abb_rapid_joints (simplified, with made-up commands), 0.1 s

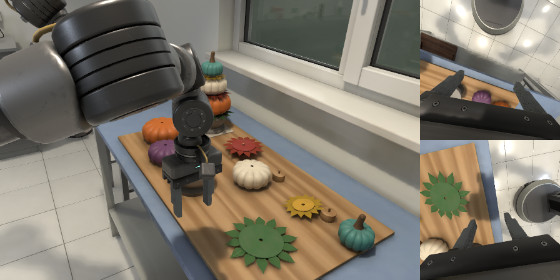R joints 121 39 -129 101 -69 20 64, 528 -347 147, -1 -2 -100, -99 11 1, 61. L joints 143 -4 -133 106 -32 40 -159, 456 23 243, 0 0 -100, 0 100 0, 110. Torso joints 631. Base. Camera 213 -771 583, 57 67 -47, 77 -64 2
T_ROB_R: MoveAbsJ [121.2,39.0,-128.5,101.3,-69.2,20.0,63.9], v10, fine, tool0;
T_ROB_R: g_MoveTo 60.8;
T_ROB_L: MoveAbsJ [142.9,-4.4,-132.6,106.0,-31.6,39.8,-158.9], v10, fine, tool0;
T_ROB_L: g_MoveTo 110.0;
Set_torso [630.7];
Set_base [0.0,0.0,0.0];

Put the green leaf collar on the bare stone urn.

T_ROB_R: MoveAbsJ [114.6,32.7,-129.7,85.9,-67.2,21.1,56.6], v800, fine, tool0;
T_ROB_L: MoveAbsJ [142.9,-4.4,-132.6,105.9,-31.6,39.9,-159.0], v10, fine, tool0;
